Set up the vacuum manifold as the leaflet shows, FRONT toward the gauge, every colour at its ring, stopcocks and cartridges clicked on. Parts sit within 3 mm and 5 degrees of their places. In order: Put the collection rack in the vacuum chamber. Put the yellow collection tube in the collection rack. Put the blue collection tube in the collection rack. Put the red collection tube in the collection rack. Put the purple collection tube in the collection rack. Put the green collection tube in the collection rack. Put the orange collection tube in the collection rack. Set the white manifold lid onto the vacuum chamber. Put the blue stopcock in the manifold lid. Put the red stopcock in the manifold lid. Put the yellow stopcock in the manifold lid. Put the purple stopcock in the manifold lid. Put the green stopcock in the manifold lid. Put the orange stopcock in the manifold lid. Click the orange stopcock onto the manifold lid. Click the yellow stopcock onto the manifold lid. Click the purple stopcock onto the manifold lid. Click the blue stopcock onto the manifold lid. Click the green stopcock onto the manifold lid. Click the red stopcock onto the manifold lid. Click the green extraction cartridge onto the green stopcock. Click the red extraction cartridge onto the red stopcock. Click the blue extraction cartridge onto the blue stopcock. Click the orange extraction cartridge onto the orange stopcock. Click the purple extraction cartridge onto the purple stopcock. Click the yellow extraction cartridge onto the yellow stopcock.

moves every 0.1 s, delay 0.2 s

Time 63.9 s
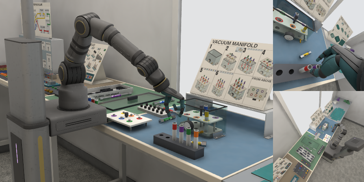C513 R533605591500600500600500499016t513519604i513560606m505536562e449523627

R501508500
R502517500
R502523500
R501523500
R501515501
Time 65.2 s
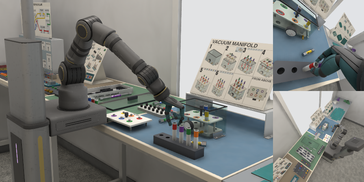C513 R533614591500600500600500499009t513524604i513554606m505536562e451526624

Rt500504500i501495500
Rt500503499i501495498
Rt501508497i502491496m500500498
Rt501512496i502487495m500500497
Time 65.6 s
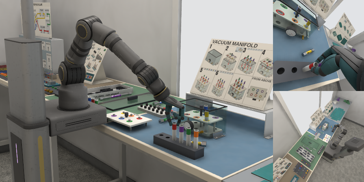C513 R533614591500600500600500499006t513525605i513550606m505536562e451526624

R500499501i501489496
R500493501m500500497
R500486501i502489496
R500478500m500500497
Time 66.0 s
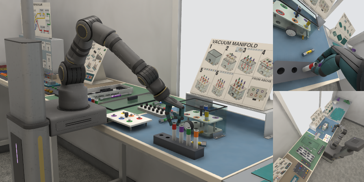C513 R533614591500600500600500499005t513525604i513549605m505536560e451526624

R500474500
R500476500
R501481501m500500497
R501488501
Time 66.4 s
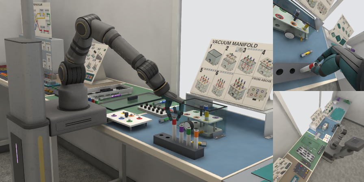C513 R533607591500600500600500499005t513525604i514549605m505537557e450523627

hold
Rt502512497m500501498
hold
hold
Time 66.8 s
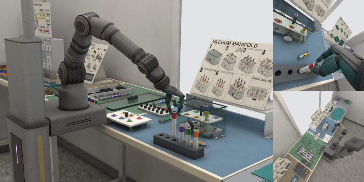C513 R533603591500600500600500499005t513525604i514549605m505537554e449522628

hold
hold
R501500501
hold
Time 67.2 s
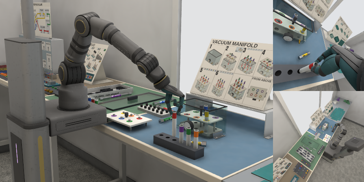C513 R533603591500600500600500499005t513526604i514549605m505538553e449522628

hold
R502491503
R504480506500501500500
R512468516500504500500
R520462528499508500500
R529463544499513500500
